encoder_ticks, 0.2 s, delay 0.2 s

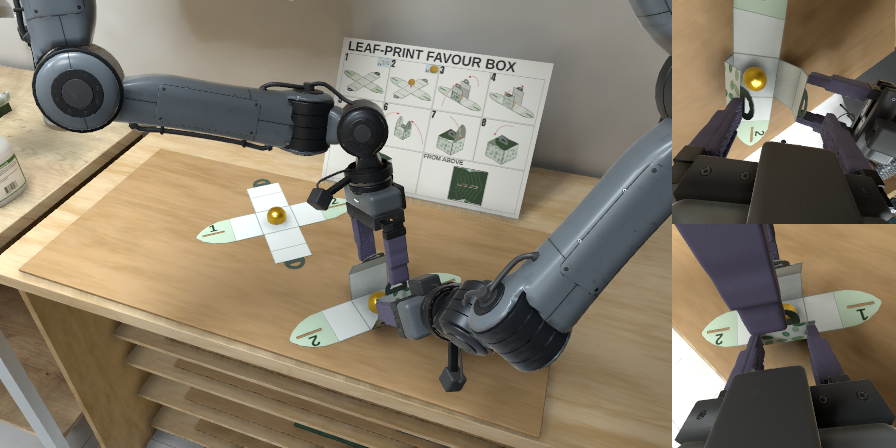R joints -3 46 -114 83 59 1 35, 41 -186 84, 54 54 -64, 70 -71 -1, 52. L joints -17 -2 -54 87 -18 -75 24, 78 -143 125, -24 -24 -94, -67 -66 34, 94. Torso joints 764. Base. Camera -541 -305 724, 72 27 -63, 34 -94 -2
2008,2568,755,2990,2720,2065,2446,52,1854,2026,1434,3033,1845,1199,2323,94,764,0,0,2048

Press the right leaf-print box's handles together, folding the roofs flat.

2012,2567,749,2989,2725,2064,2448,52,2010,2047,1152,2975,2039,1157,2435,94,764,0,0,2048
